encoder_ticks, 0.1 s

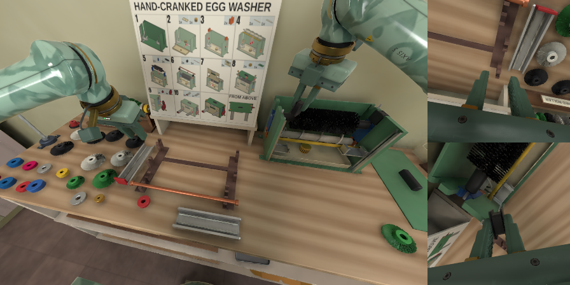R joints 110 26 -69 81 138 -141 -35, 598 -155 250, 16 -2 -99, -60 -79 -8, 18. L joints 99 69 -68 128 125 -118 97, 466 301 172, 28 0 -96, -1 100 0, 31. Torso joints 220. Base. Head 11 45. Camera 199 15 455, 69 13 -71, 19 -98 0
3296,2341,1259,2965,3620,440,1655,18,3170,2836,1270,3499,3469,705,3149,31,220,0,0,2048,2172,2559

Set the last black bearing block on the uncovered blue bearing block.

3292,2304,1278,2908,3566,447,1512,0,3171,2836,1271,3499,3471,704,3150,31,219,0,0,2048,2172,2559
